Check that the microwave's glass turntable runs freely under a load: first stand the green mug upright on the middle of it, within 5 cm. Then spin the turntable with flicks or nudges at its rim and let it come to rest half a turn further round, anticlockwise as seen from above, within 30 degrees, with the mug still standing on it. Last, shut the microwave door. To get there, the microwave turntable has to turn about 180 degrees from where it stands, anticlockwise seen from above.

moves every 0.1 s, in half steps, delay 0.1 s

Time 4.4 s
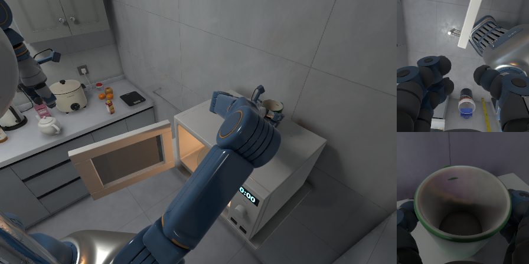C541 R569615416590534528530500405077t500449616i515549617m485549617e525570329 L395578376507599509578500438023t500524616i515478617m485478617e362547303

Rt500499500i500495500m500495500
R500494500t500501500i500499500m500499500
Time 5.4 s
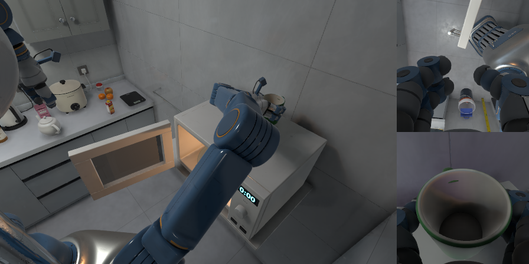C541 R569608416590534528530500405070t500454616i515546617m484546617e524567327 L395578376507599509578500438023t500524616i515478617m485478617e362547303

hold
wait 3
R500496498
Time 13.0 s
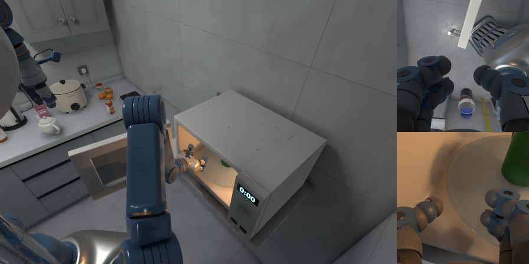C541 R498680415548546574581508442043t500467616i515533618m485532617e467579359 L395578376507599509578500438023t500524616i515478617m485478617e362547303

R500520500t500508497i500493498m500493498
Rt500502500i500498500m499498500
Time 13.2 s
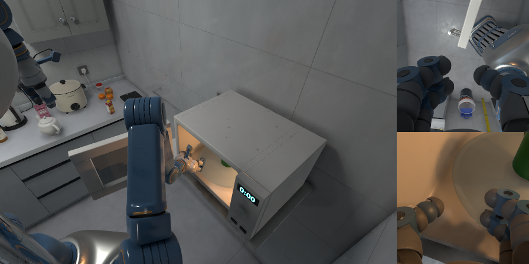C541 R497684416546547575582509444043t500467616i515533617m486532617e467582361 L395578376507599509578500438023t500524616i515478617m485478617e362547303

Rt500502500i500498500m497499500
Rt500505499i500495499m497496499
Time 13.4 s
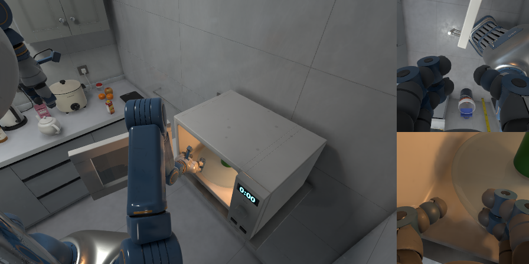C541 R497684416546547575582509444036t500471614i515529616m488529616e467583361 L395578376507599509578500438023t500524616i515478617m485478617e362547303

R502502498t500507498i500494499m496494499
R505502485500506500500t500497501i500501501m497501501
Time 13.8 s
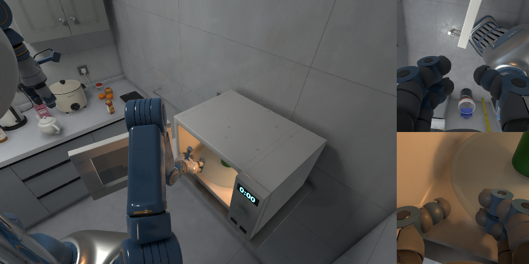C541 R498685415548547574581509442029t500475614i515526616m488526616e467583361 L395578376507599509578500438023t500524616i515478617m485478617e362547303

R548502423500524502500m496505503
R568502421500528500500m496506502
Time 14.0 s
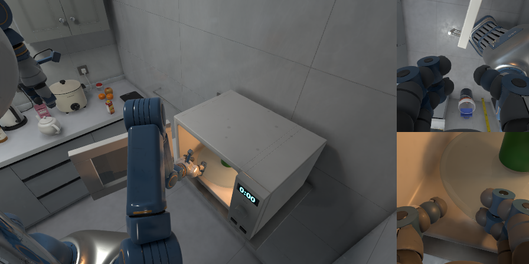C541 R500685409552547571578509438035t500470615i515529617m489526616e467582361 L394578376507599508578500438023t500524616i515478617m485478617e362547303

R582502430500528500500m495506502
R593496444500528500500m495506502
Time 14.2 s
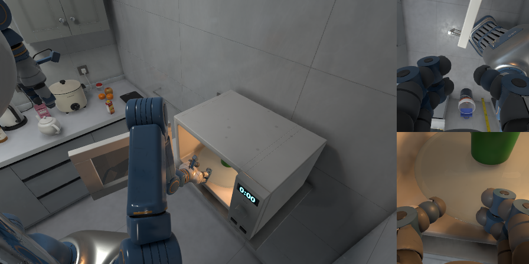C541 R507685400559547566571509430037t500469616i515529618m489527617e469582361 L394578376507599509578500438023t500524616i515478617m485478617e362547303

R595488456500526500500m492506502
R572472473500520500500m493505502
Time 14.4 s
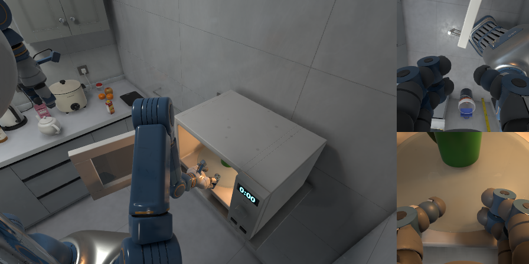C541 R516684394565547560564509423038t500469616i515529618m488529617e474582361 L395578376507599509578500438023t500524616i515478617m485478617e362547303

R534458487m494504501
R474466501500494500500m500499499
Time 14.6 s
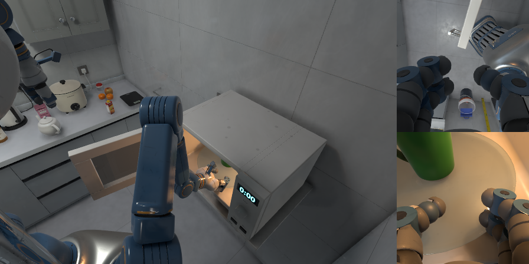C541 R525682391569547554557509419039t500469616i515530618m483532619e478579360 L395578376507599508578500438023t500524616i515478617m485478617e362547303

R424486516500482500500m503497499
R409496535500478498500
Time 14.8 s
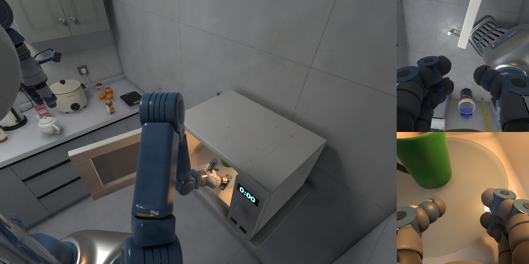C541 R523678391568547556559510420040t500469616i515530618m481533619e478575357 L395578376507599509578500438023t500524616i515478617m485478617e362547303

R414502550500476498500
R427506562500476500500
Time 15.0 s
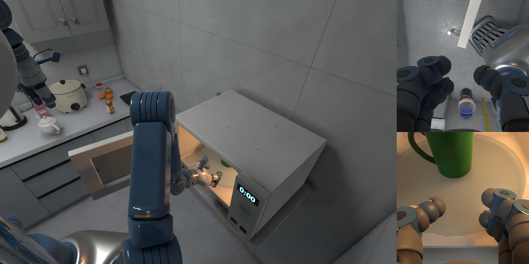C541 R513677394564547561565509425039t500469616i515530618m484531618e473575356 L395578376507599509578500438023t500524616i515478617m485478617e362547303

R439510570500476502500
R453514579500474502500
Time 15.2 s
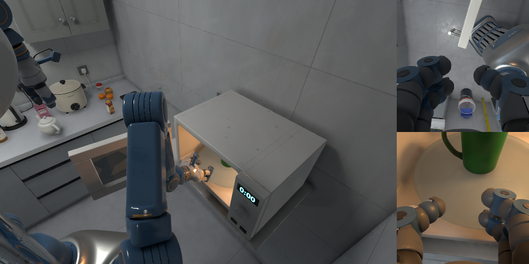C541 R505678401558547567572509431039t500469616i515530618m484531618e469576357 L395578376507599508578500438023t500524616i515478617m485478617e362547303

R469516578500476500500
R485524548500486500500
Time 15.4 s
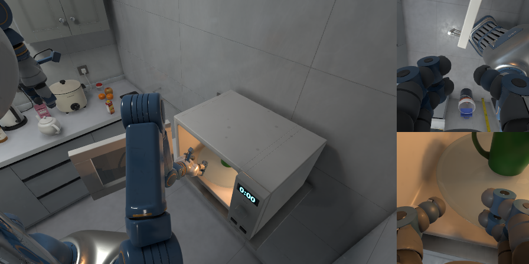C541 R499679410551547572578509439039t500469616i515530618m484530618e467578358 L395578376507599509578500438023t500524616i515478617m485478617e362547303

R498530513
R507520482500504500500
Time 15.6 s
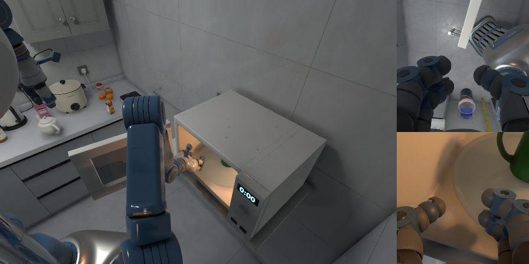C541 R497682416547547575582509443039t500469616i515530618m484530618e467581360 L395578376507599509578500438023t500524616i515478617m485478617e362547303

R514508460500510500500
R530504439500518500500m497502500
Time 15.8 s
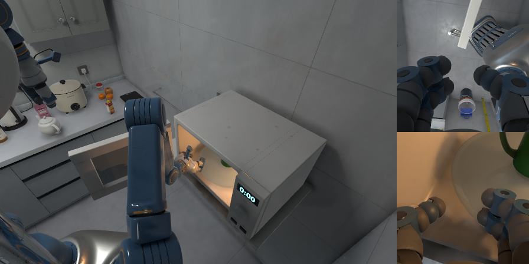C541 R497684415548547574581509442037t500469616i515530618m488528617e467583361 L395578376507599509578500438023t500524616i515478617m485478617e362547303

R550504423500524502500
R568502421500528500500m496504501
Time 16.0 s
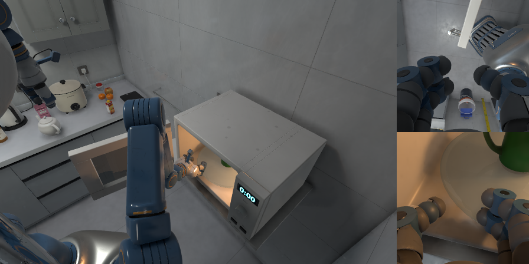C541 R500684409552547571578509438037t500469616i515530618m489527616e467582361 L394578376507599509578500438023t500524616i515478617m485478617e362547303

R581500428500528500500
R592496441500528500500m495505502
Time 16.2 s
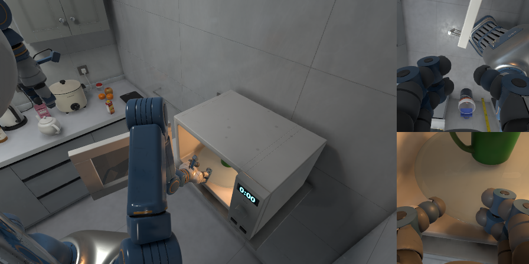C541 R507685400559547566571509430037t500469616i515530618m489527616e469582361 L395578376507599509578500438023t500524616i515478617m485478617e362547303

R595488454500528500500m495505502
R572472473500520500500m494505502
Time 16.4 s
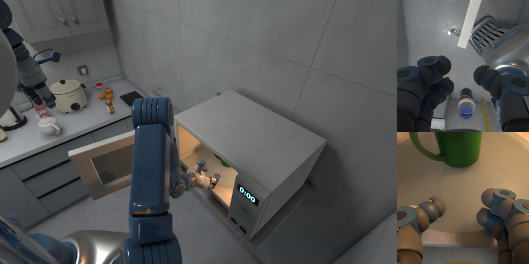C541 R516684394565547560564509423037t500469616i515530618m487528616e474582361 L395578376507599509578500438023t500524616i515478617m485478617e362547303

R540460488500510500500m498502501
R517470492500504500500m501499500
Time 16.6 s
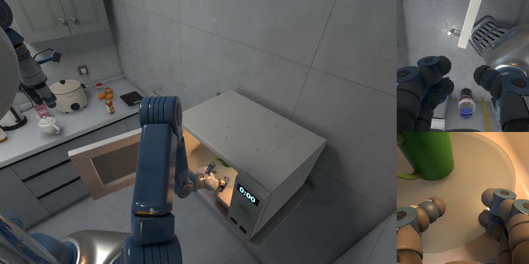C541 R525682391570547554557509419039t500469616i515530618m484531618e478579360 L395578376507599508578500438023t500524616i515478617m485478617e362547303

R503488495
hold
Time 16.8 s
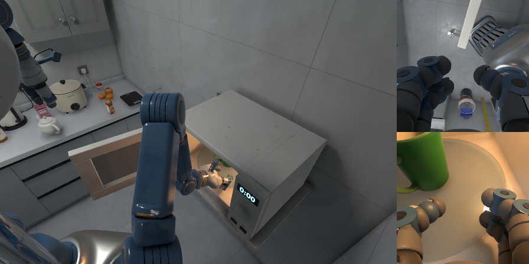C541 R527678390570547553556509418039t500469616i515530618m483532618e480576357 L395578376507599509578500438023t500524616i515478617m485478617e362547303

hold
hold
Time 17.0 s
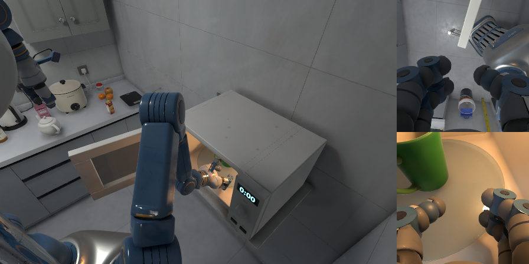C541 R527678390570547553556509418039t500469616i515530618m484531618e480575357 L395578376507599509578500438023t500524616i515478617m485478617e362547303

hold
R458496506500490500500
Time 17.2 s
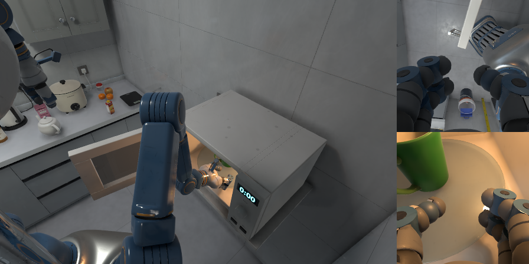C541 R527678390570547553556509418039t500469616i515530618m485531618e480576357 L395578376507599508578500438023t500524616i515478617m485478617e362547303

R418496517500480500500
R409498533500476500500
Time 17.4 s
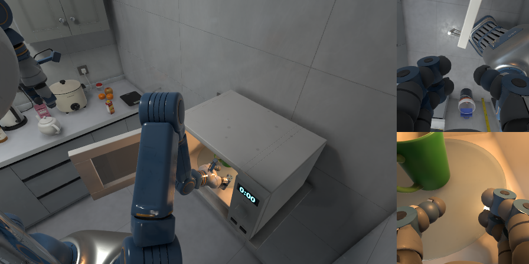C541 R524678391569547555558509419039t500469616i515530618m485531618e478575357 L395578376507599509578500438023t500524616i515478617m485478617e362547303

R416500548500476500500
R427506562500476500500
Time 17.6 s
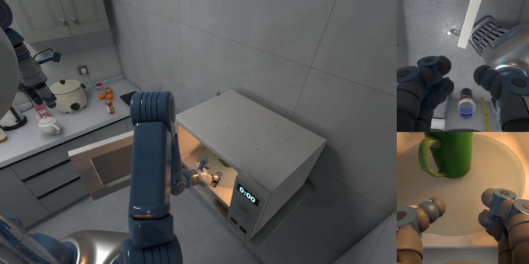C541 R513677394563547561566509425039t500469616i515530618m485531618e473575356 L395578376507599509578500438023t500524616i515478617m485478617e362547303

R439510572500476500500
R453514579500474500500
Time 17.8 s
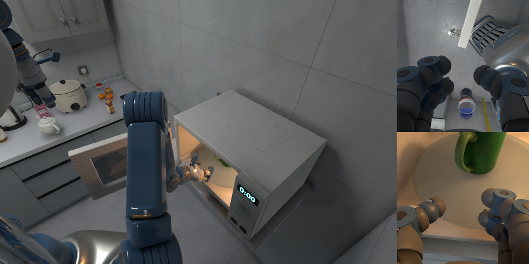C541 R505678401558547567572509431039t500469616i515530618m485531618e469576357 L395578376507599509578500438023t500524616i515478617m485478617e362547303

R469518578500476500500
R485526548500486500500
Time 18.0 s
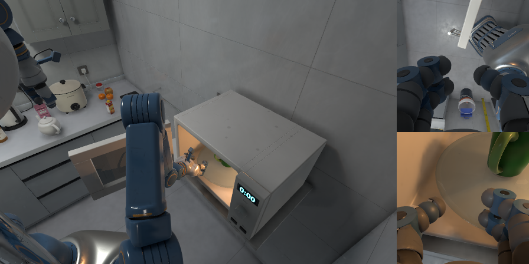C541 R499679410551547572578509439039t500469616i515530618m485530618e467578358 L395578376507599509578500438023t500524616i515478617m485478617e362547303

R498528513
R507518482500504502500
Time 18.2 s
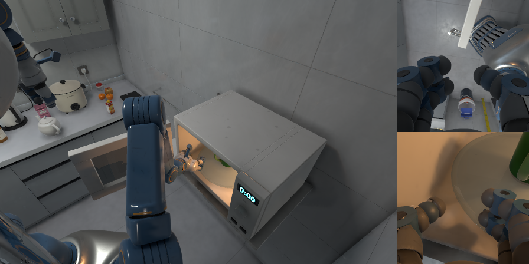C541 R497682416547547575582509443039t500469616i515530618m485530618e467581360 L395578376507599509578500438023t500524616i515478617m485478617e362547303

R512510461500510502500m499500500
R525504444500516500500
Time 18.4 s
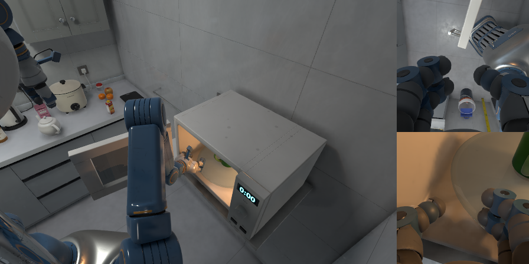C541 R498684415547547575581509442038t500469616i515530618m488529617e467583361 L395578376507599509578500438023t500524616i515478617m485478617e362547303

R539502433498520500500m497502501
R552502432500522500500m496503501e525496501
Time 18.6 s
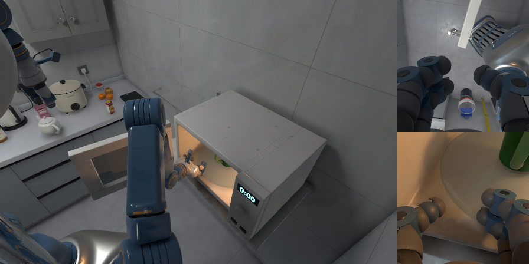C541 R500685409551547572578509438037t500469616i515530618m489527617e467583361 L395578376507599509578500438023t500524616i515478617m485478617e362547303

R561502437500524500500m496504501e533500503
R568496445500524502500m495504501e533494500
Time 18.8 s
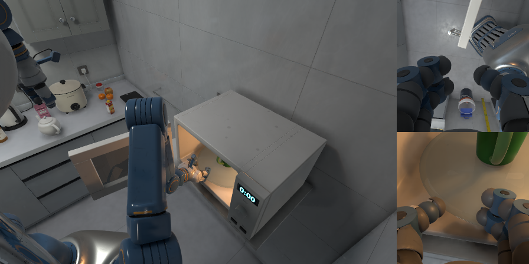C541 R505684402557547568573509432037t500469616i515530618m489527617e469582361 L394578376507599509578500438023t500524616i515478617m485478617e362547303

R572486455500522500500m495505502
R555472468500516500500m494504501
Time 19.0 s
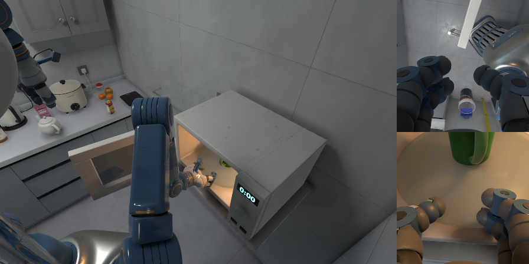C541 R512684396562547562567509426037t500469616i515530618m488528617e473581361 L395578376507599509578500438023t500524616i515478617m485478617e362547303

R525458485500508500500m498501500
R491450494499504496500m500499500
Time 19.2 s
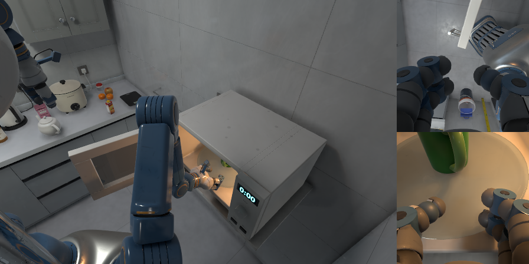C541 R519681393566547558562509422039t500469616i515530618m484531618e476579359 L395578376507599508578500438023t500524616i515478617m485478617e362547303

R459450498498502492500m502498500
R437446503500500490500
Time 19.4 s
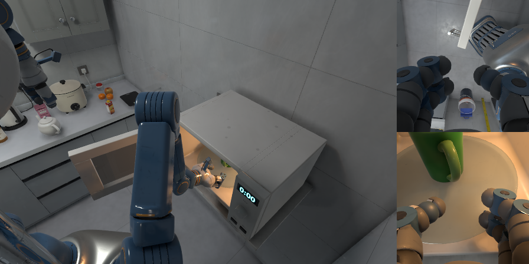C541 R518676392568547557561509421039t500469616i515530618m483531618e476574356 L395578376507599508578500438023t500524616i515478617m485478617e362547303

R427440505500498488500
R429438502500500488500
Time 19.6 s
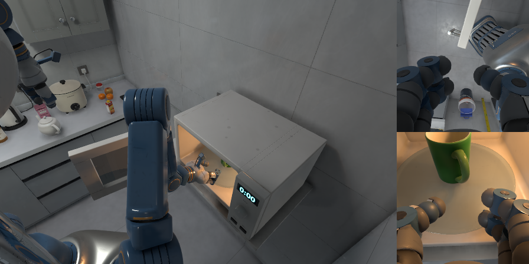C541 R511670392569544557561506421038t500469616i515530618m484530618e470570352 L395578376507599509578500438023t500524616i515478617m485478617e362547303

R435442501500500490500
R447454503500500492500
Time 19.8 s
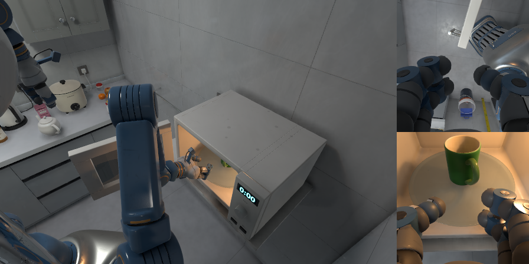C541 R503663392571541557562503421038t500469616i515530618m485529618e465565347 L395578376507599508578500438023t500524616i515478617m485478617e362547303

R464468503501500494500
R482484504
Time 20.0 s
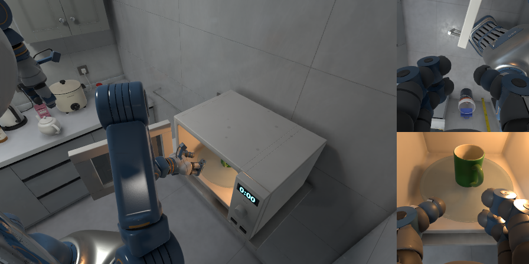C541 R497658392572539557562501422038t500469616i515530618m485529618e462562342 L395578376507599509578500438023t500524616i515478617m485478617e362547303

R496496501500500498500
hold
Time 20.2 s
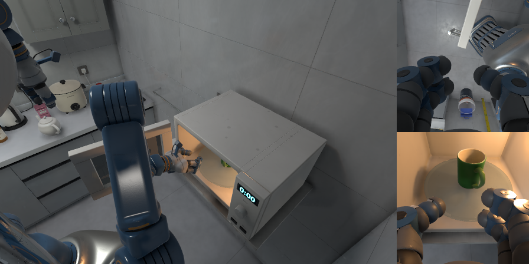C541 R495656393573538558562501422038t500469616i515530618m485529618e461561341 L395578376507599509578500438023t500524616i515478617m485478617e362547303

hold
R497480496500504500500 L498514513500502500500
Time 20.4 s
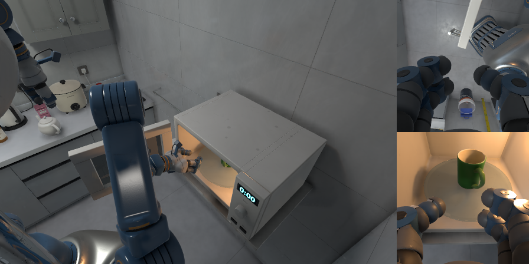C541 R495656393573538557562500422038t500469616i515530618m485529618e460561341 L395578376507599508578500438023t500524616i515478617m485478617e362547303

R494456493500508502500 L500532529502504500500
R492430489500512502500 L501552547502504498500
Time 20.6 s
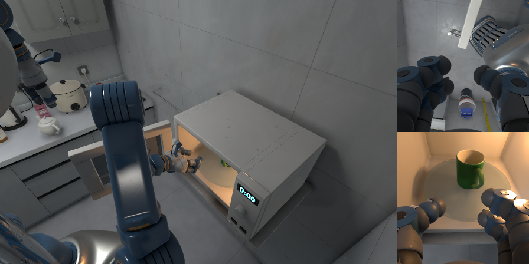C541 R495654393573538557561500421038t500469616i515530618m485529618e461560340 L395580377507599509578500437023t500524616i515478617m485478617e362547304

R489410486498516502500 L502568561504506497500
R489398484498520502500 L502576569505506497500
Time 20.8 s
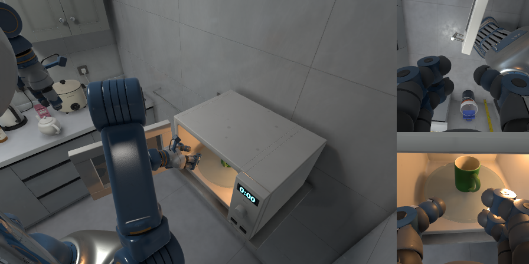C541 R494647391575538553558501418038t500469616i515530618m485529618e464555334 L395585382508599509577500436023t500524616i515478617m485478617e364547306

R492396483498522502500 L500580571504506497500
R503396483498524502500 L500582571
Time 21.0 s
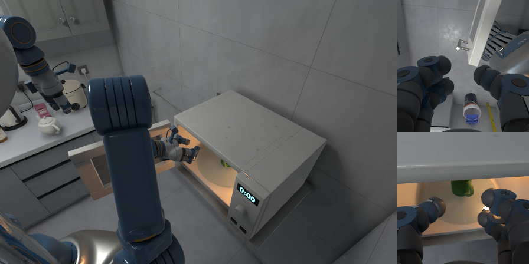C541 R492636390579539547551501414038t500469616i515530618m485529618e469550325 L395594390509599510575500434023t500524616i515478617m485478617e366547311

R518396486498524502500t500497500i500503500m500503500 L502582569
R536400489498526502500t500492500i500508500m500509500 L505584566
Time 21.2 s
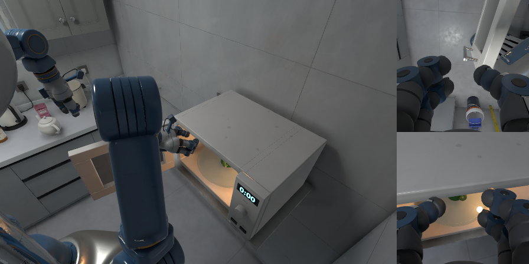C541 R492624388582541540544501410038t500469616i515530618m485529618e475547318 L395603398510599510574500433023t500524616i515478617m485478617e370547317

R551408488500528502500t500490500i500510500m500511500 L508586562500496500500
R561416490500528502500t500492500 L509592545498496502500
